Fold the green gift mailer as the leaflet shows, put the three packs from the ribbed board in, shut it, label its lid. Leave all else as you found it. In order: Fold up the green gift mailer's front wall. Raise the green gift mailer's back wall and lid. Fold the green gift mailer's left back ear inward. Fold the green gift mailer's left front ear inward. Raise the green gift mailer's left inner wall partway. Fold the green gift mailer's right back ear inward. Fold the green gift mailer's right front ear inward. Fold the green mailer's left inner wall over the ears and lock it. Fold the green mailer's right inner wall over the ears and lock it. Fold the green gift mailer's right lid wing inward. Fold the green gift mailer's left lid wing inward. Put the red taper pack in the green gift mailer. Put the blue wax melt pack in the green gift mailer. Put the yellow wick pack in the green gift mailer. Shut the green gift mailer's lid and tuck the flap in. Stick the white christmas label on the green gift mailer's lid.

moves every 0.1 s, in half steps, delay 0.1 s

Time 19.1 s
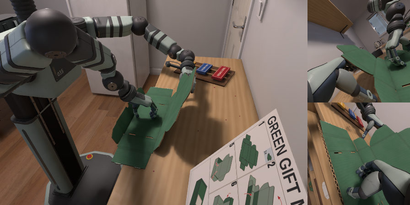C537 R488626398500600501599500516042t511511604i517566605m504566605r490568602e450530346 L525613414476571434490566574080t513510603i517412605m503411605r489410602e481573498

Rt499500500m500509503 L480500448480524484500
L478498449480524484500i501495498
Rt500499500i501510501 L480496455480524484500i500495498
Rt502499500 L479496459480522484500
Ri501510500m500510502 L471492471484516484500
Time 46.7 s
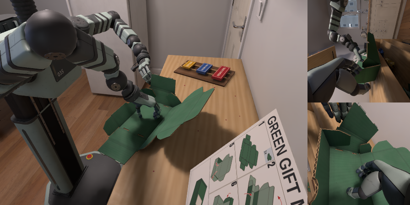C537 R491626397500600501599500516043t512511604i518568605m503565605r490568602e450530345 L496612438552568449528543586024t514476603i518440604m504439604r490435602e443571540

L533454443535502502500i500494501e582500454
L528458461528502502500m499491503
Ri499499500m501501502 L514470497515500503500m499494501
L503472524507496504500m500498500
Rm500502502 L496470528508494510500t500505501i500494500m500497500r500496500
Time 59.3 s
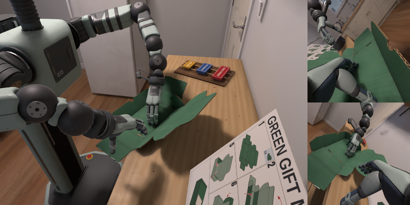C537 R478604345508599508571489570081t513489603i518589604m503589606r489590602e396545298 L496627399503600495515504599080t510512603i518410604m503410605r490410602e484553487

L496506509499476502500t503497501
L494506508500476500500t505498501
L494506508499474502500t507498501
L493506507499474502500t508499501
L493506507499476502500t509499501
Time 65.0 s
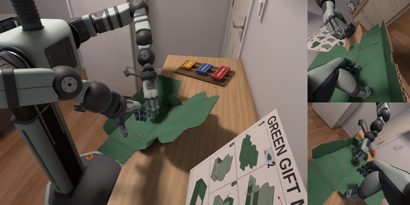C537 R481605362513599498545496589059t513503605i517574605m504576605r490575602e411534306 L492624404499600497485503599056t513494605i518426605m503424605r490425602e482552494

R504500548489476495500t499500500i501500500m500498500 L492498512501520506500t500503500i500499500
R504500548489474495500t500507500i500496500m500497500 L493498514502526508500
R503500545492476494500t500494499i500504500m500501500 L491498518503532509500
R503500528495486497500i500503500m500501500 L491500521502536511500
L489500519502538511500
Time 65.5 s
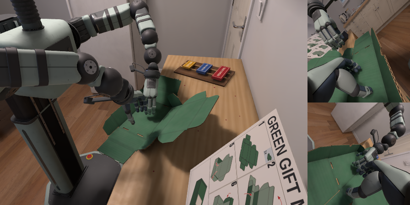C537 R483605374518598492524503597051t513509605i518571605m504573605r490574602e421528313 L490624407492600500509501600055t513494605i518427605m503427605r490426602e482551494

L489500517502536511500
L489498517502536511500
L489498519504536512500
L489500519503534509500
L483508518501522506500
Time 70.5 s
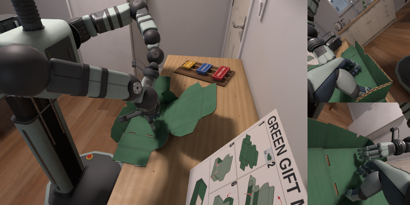C537 R496623382520598498492504600056t513505604i518573605m504574605r490574602e441538324 L484624411479598502516502599056t513495604i518427605m503427605r490426602e481551496

R489462498506524506500t500491500i500510500m500509500r500510500 L498462482505492496500t500504500i500496500m500496500r500496500e501484484
R488464497506524506500t500489500i500508501m500511500r500510500 L496472488509488497500t500507500i500493500m500493500r500494500
R491466496506524506500t500490499i500509499m500510500r500508500 L497478493511486495500t500510500i500490500m500490500r500490500
R491468496506524506500t500493499i500506499m500507500r500507499 L499478494512484493500t500511499i500490499m500489500r500491500
R490468493506522506500 L499478494512482493500t500508499i500493499m500491500r500493500
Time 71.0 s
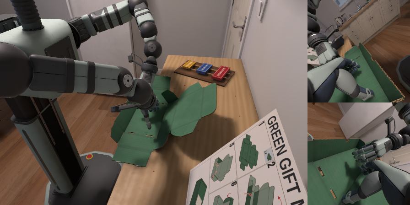C537 R494614381514599499514499599081t513492604i518586605m503587605r489587603e435535319 L484616408482598507507494600074t512504604i518417605m503417605r490417603e481545492

R489470491506522506500 L496478495512482493500i500496499r500495500
R488474485506522506500r500501500 L496480495512480493500
R488480478504520505500 L498480496513480494500
R489482473504518505500 L497484498513480494500
R487484472505518503500 L495488497511480495500
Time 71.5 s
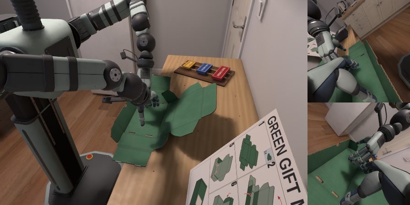C537 R491608377509600502533496594081t513489603i518589604m503589605r489590602e428533314 L484610407486598515489483598080t512510603i518411604m503410605r489410602e479538488

R485486468503518502500 L495490497509480497500
R485490461503516502500 L494490498511478498500
R486494457503516502500e466516472 L494496498509478497500
R487496455503516502500 L494500498507478500500
R487496455503514499500 L493502500507476500500
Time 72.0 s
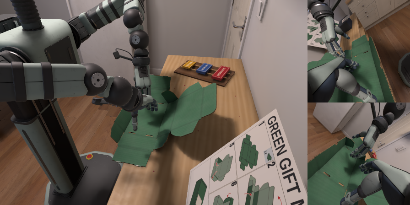C537 R488605367507600504547493588081t513489603i518589604m503589605r489590602e418536307 L483609406485596521470475592080t512510603i518411604m503410605r489410602e478533482

R488496456503514499500 L493502500507476500500
R487496455502514501500 L492506502506478502500
R485496454503516502500 L493508500505476503500e504506483
R486496457503516502500 L492510502505476503500e504508483
R487496455502514501500 L492508502505476503500e502504482
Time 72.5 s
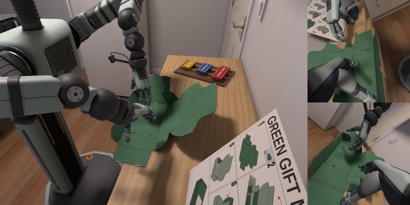C537 R485605355507600507559490580081t513489603i518589604m503589605r489590602e407540302 L481610405478595523451469582080t512510603i518411604m503410605r489410602e479533478

R487496455502514501500 L493508503506476502500
R487494458503514499500 L493508503504476501500
R491496474 L493510500503476502500
L492510502505476503500
L493510503505476503500
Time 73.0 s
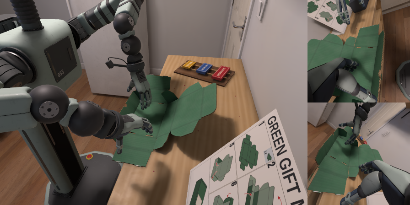C537 R482604345508599508567489574081t513489603i518589604m503589605r489590602e400543299 L479613405471593522435464567080t512510603i518411604m503410605r489410602e479533473

L493508503506476502500
L492508502506478502500
L492508502503478502500
L493506503502486501500
hold
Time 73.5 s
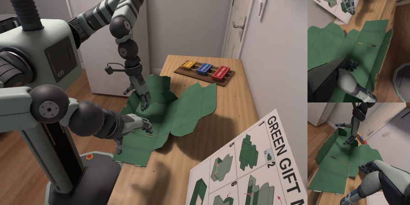C537 R482604345508599508567489574081t513489603i518589604m503589605r489590602e400543299 L477615405464591519424460551080t512510603i518411604m503410605r489410602e479533469

hold
L499498502500500500500
hold
hold
L498498503
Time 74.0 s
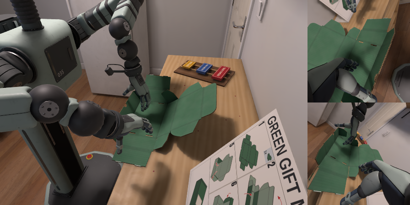C537 R482604345508599508567489574081t513489603i518589604m503589605r489590602e400543299 L477615405464591519424459550080t512510603i518411604m503410605r489410602e478533469

hold
hold
hold
R526516493500502507500 L495508511493500488500
R553534482500504514500 L489518519486500478500
R565542481499502519500 L492528519488500482500e511520517
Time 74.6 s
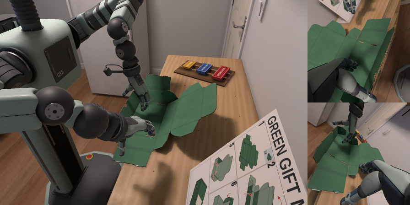C537 R487608343502600508568493573081t513489603i518589604m503589605r489590602e407541301 L476617407472595515421468552080t512510603i518411604m503410605r489410602e479533471

R566542484499502519500 L499532509
R564542483501502517500 L506526494501500503500
R557542483500504514500 L513514487506500509500
R536542497499502509500 L513510487510500514500
R515540517499502504500 L510510492511502517500
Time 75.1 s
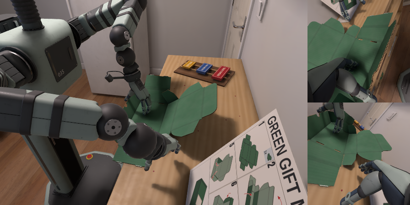C537 R503619339488599508570503571081t513489603i518589604m503589605r489590602e428543310 L479623405469594516421465551080t512511603i518411604m503412605r489410602e481537469

R504528534500500500500 L504510498507502512500
R498512539499496497500 Lt501498501
R477500528499490494500e485502490 Lm501494501
R458492513499484490500 Lm501492501
R450488507500478486500 Lt501497501m501491500r500499499
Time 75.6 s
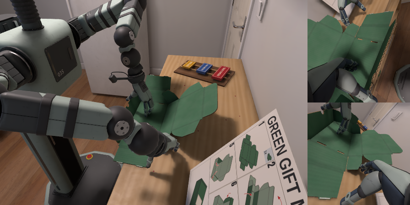C537 R499622346491599507565500576081t513489603i517590604m503589605r489590602e427544309 L480622405466592518423462551080t512513603i518411604m503416605r490411603e481538468

R449488512498472484500 Lt501496501m501490500
R461490519498466484500 L495512504m502489499
R473490525497464486500i502499501 L495512504501500506500t501497501m502488499
R488490533496464488500 Lm502487499
R496490538496464488500 Lm502486499
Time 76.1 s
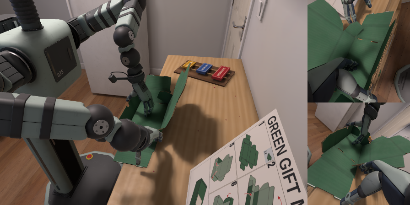C537 R491620351503600504540495591081t513489603i518588605m503589605r489590602e422542307 L480622405466592518423462551080t513510603i518411604m503415605r490410602e481538468

R500490546496470488500 Lm502485498
R503494553496480485500 Lm502484498
R511502555495490482500i499501500 Lm502483498
R518512555493496478500e522510510 Lm502482497
R527524547494498477500r500503499e527516511
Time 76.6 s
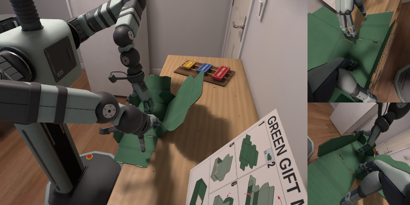C537 R493620364517598501524495597081t513489603i518589604m503589606r490588603e427540310 L480622405466592518423462551080t513510603i518411604m503414606r490410602e481538468

R528530533496500481500r500503499e527518511 Lt500499500m503482496
R519522515498500489500r500503499 Lm503481496
R507506504499500497500 Lm503480496
R490496501503500514500 Lm503479495
R478488500507500529500 Lt499500499
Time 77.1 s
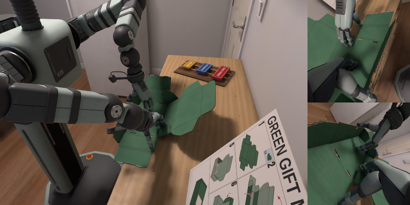C537 R496623368523597500523495597081t513489603i517588604m503589605r490591601e431542312 L480622405466592518422462550080t513509603i518411604m503414606r490410602e481538468

R476480501509502533500 Lt499501500m503478494
R478472500507500529500r499499501
R484458499504500519500 Lm502477494
R487446498503500509500 Lm502476494
R474448495r500499500 Lm502476493
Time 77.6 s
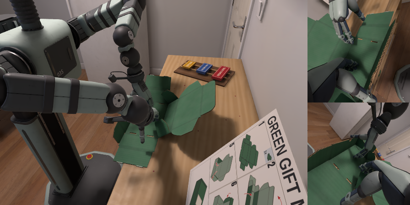C537 R490614368502600505525494597081t513489603i517588604m503589605r489591602e429538313 L480622405466592518423462550080t512511603i518411604m504414606r490410602e481537468

R460458492 Lm502475493
R437474487499500502500 Lm502475492
R418488482e429502462 Lm502475492
R406498478e416516456 Lm502474492
R405500477
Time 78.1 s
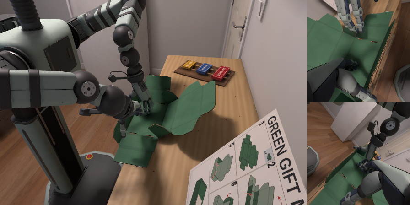C537 R472608364502600505525495597081t513489603i517588604m503589605r489590602e412536305 L480622405466592518423462550080t512510603i518411604m503413605r490410602e481538468

R405500477
R408504479500500500500 Lm503474491
R420512483499500497500
R432522486497500493500
R455538492497500491500 Lm503476492
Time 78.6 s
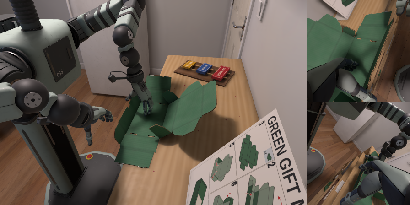C537 R450611359505600505525494597081t513489603i517588604m503589605r489590602e388550296 L480622405467593518422462551080t512510603i518411604m504405603r490410602e481538468

R476550496494500487500 Lm502482494
R492554497494500487500 Lm501489497
R507550497496500488500 L498516506m500496500
R526530493499500494500 Lm499501502
R544510488499500504500 Lm499504503
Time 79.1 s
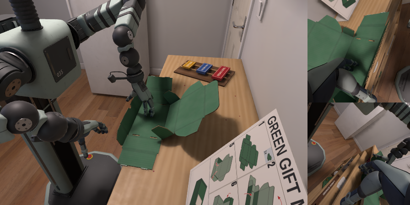C537 R449623357515599502525494597081t513489603i517588604m503589605r489590602e385558295 L480622404468593517422464551080t512510603i518411604m505391599r490410602e481538468

R557496490502500511500 Lm498508505
R564488495503500517500 Lm498511506
R562486508505500518500 Lm498514506
R557486523505500518500 Lm498517506
R549488538506500516500 Lm498519506
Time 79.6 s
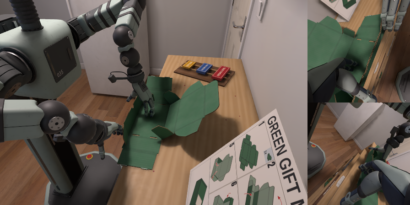C537 R464621358501600505525495597081t513489603i517588604m503589605r490589603e406542301 L481622404468593517422464552080t512510603i518411604m505395601r490410602e481538468

R545490547505500518500 Lt500501500m498522506
R532494557506500521500r499505499 Lm499525505
R523500563507500522500r498506498e568504528 Lm502524504
R508508560507500522500m498505499r498507498e555514522 Lm502517502
R491516549504502519500m498505499r498506498 Lm502506501
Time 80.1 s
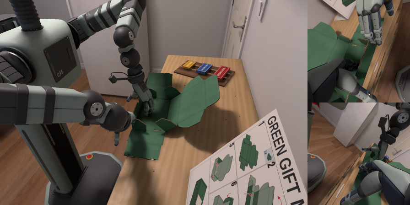C537 R470620371482598511526494596081t513489603i517588604m505586606r490587603e424540308 L480623405467593518422462551080t512511603i516412604m502422606r489410602e481538468

R488512533501502513500m497506498r499507498 Li502499500m501494500
Lm501488499
Rr500508497 Li503498500m501488499r500500501
Li503499500m501488499r500500501
R499500504r500508497 Li503499500m501487498
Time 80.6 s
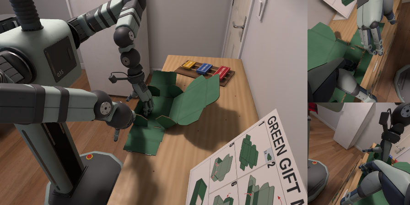C537 R468622375477596512527494596081t513489603i517588604m503591605r489588603e426541309 L480623405466592518423462550080t512511603i518411604m503419606r489410602e481538468

Li501499500m501486498
Rm499501500r501508497 Li499500500m501485498r501500500
Rm499500500 Lm501485498r502500500
Rm500499500r501508496 Lm501484498
R499500504500498500500 Lm502484498
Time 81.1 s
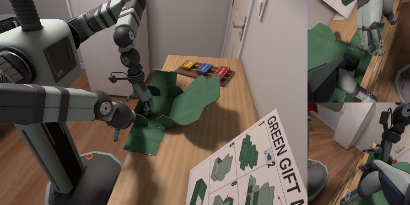C537 R468622375476596512527495596081t513489603i517588604m503591605r489590602e426542309 L480622405466592518423462550080t512511603i518411604m503414605r490410602e481538468

Ri500499500m500499500r501506497 Lm502485498r499500500
R506496499498498492500t500504501i500496501m501495501r500498500 Lm502486498
R515490496494500479500t500507502i500493501m501492501r500493500
R519486493492500473500t500510501i500493500m501489500r499489501 L497514508503510507500m503489499
R520484492490500472500t500511501i500494499m500489500r499489500 L499514512503524507500m502490499
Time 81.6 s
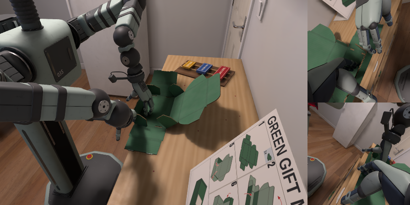C537 R471621374488599509526494596073t513495605i517580607m504583605r490583602e424540309 L480622405467593519424462552080t512511603i518411604m503409604r489410602e481537468

R518476491492500476500t500511500m500489500r499489500 L501514513503532507500
R514466493495500482500t500510500i500495499m500489500r500490500 L500516514503536507500m502490499
R509454494497500491500t500509500i500493500m500488500r500489500 L502514516504536505500
R506444494t500510500i500490500m500490500r500495500 L502514516506536506500m503490499
R521454494498496499500t500508500i500490500m500495500r500495500 L503514514506536506500
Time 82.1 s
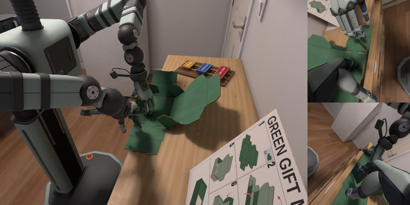C537 R475611372501600505525495597045t513510605i517570606m504566605r490567602e419535308 L482622408475593528442462572080t512511603i518411604m503409605r489410602e481537472

R543476493497490498500t500502500i500496500m500497500r500496500 L503516514504536508500
R559490491495486497500t500502500i500496500 L502516511503528507500m503491499e507516504
R563494492495484497500t500504499i500497499m500498499 Le506514499
R563494492495484497500t501515497i500490498m500495499 L494516506506506506500m502491499
R562494491494484498500t500502500i500498500m500499500
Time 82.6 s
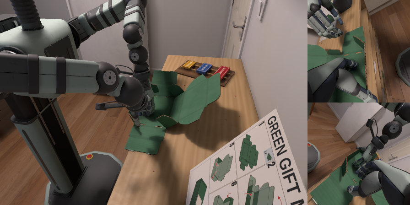C537 R489606370503600501513498599030t513518604i517561605m504562605r490563602e429532316 L484622409480593532456463582080t513511603i518411604m503410605r489410602e481538474

R552502491495488497500t500498500i501502500 Lt499499500
R535516495497492498500m500502501
R517518497498496499500i500503500
Lm503491499
hold
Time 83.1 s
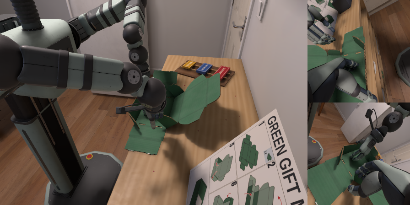C537 R498609368504600499506501600033t513517604i518563605m504562606r490563602e436532321 L484622409480593532456463582080t513510603i518411604m503410605r489410602e481538474

hold
R496500499 L494512506
R465498498502504501500t500496500i500503500m500504499r500504500e475502476 L491500506
R433496496503510502500t500492500i500507500m500508499r500507500e448500456 L491486506
R415494494503514502500t500489500i500510500m500511500r500510500e434502448 L489474502
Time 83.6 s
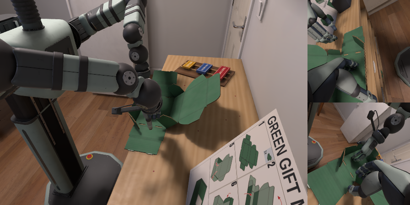C537 R491609368504600500510500600039t513513604i517565605m504565605r490566602e430532316 L483621410479592533457461582080t513510603i518411604m505403605r489410602e480537474

R411494493505514503500t500488500i500511500m500511500r500511500e431504452 L491468503503498502500m500502500
R411496496506512502500t500488500i500512500m500511500r500511500e431508456 L501476510502488501500m498507501
R415496498505512503500t500488500i500512500m500511500r500511500e430516458 L511488517500478500500m498508501
R415496498505512503500t500488499i500510500m500512500r500510500e424524459 L515498520500472500500
R423498497503512502500t500490499i500507500m500511500r500508500 L515500520500470500500m499503500
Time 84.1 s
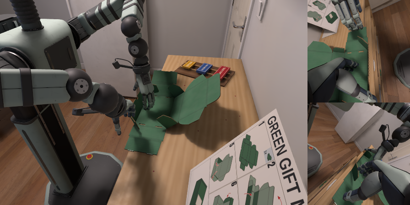C537 R468608366502600505522495598075t513495604i517584605m504583605r489583603e409536304 L484616412474591531447459575080t512510603i518411604m504409605r489410602e479534477

R451498498i500506499r500507500 L512498518500470500500
R480498501 L512496518500470500500
R498498503499500502500 L515498520500470500500
R501500503 L517498518500472500500
L508498513500482500500
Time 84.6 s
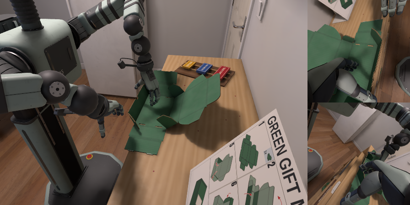C537 R462607366501600505525495597081t513489603i518589604m504590605r489590603e403538302 L488616416466591523429459558080t512510603i518411604m503410605r489410602e479534480

hold
hold
hold
hold
hold
R499500504
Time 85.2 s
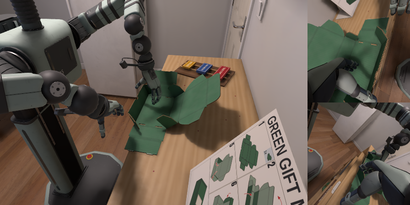C537 R462607366501600505525495597081t513489603i518589604m504590605r489590603e403538301 L488616416465591522427459555080t512510603i518411604m503410605r489410602e479534480

L499500502
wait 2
L498500503
hold
R499506504501500496500 L496504507496496495500
R498522506498500489500 L492510512492488487500e503514521
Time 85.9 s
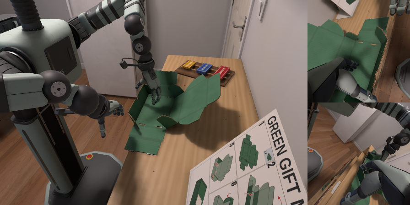C537 R462608366502600505525494597081t513489603i517589604m504590605r489590603e404538301 L488616417466592521426461555080t512510603i518411604m503410605r489410602e479534481

R500534507496500485500 L489520512490486486500
R500538507495500482500 L493528507
R498528506496500485500 L500528500498498499500
R498512503 L506520492504500505500
R499510502 L506514487506500509500
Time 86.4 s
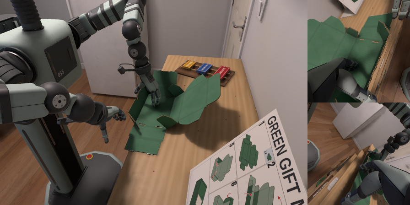C537 R463615367514599502524495597081t513489603i517589604m504590605r489590603e404541300 L488622417470594516421466551080t512510603i518411604m503410605r489410602e480538482

R499522502 L506514492507500512500
R499532504 L502516497505500511500
R502536504 L497516501t501499501m502495500
R516526501501502506500 Lm502493501
R542506499504500512500 Lt501497501m502492500
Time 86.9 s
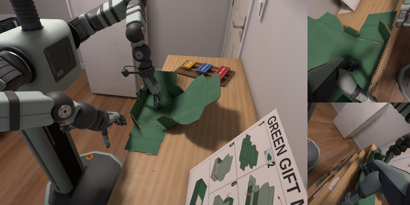C537 R464623368513599502524495597081t513489603i517589604m504590605r489590603e409543301 L489623415466592518422462550080t512514602i518411604m502416605r489410602e481538479

R559492501505500518500 Lm503490500
R561490510504500519500 Lt501495502m503489500
R557490523505500518500 Lm503488500r501499499
R549492538505500518500 Lm503487500
R538496547506500521500 Lt501494501m503486499
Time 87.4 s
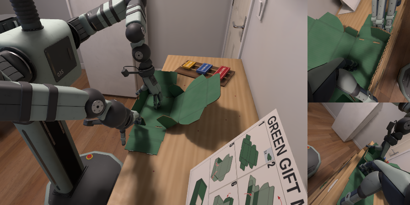C537 R478621372496600506525495597081t513489603i517589604m504589605r490590603e426539310 L490623416466592518422462550080t512513602i518411604m503416605r490410602e481538479

R527498554506500523500 Lt501494502m504485499
R513504557506500523500 Lm504484498r499500501
R493510553507500522500 Lt501496501m504483498
R486510539506500516500i501503499 Lt501495501m504482498
R492504516 Lm504481497
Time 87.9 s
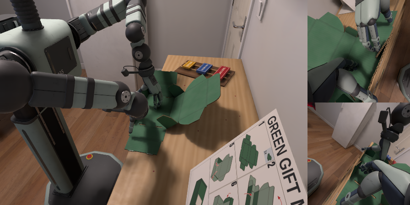C537 R480622385478597512526495596081t513489603i515588604m504590605r490590603e437542318 L489622416467593518422462550080t514511603i518411604m503415606r489409602e481538479

R499500502498500496500t500508501i502498501m500496500r500497500 Lt500495501m504480497
R508494496495498482500t500511501i503494501m500493500r500493500 Lm504479496
R516490491492498473500t500514501i503491501m500490500r500490499 Lt499495501m504478496
R521486487491500470500t500512500i501489500m500489500r500490499e482488488 Lm504478495
R519478489494500477500t500512500i500490500m500489500r500490500 Lm504478495
